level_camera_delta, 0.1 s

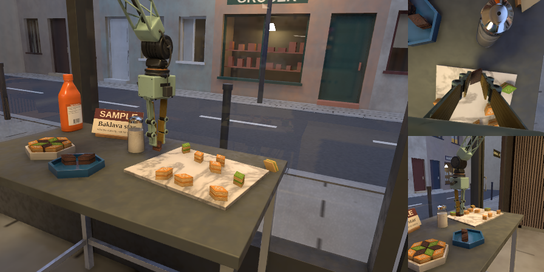R -166 328 1051, 0 100 0, 57 0 82, 32. Base. Camera 420, 1 28 96, 100 -5 0

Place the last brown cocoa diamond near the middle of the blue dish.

R461480479500503500500 B500500500
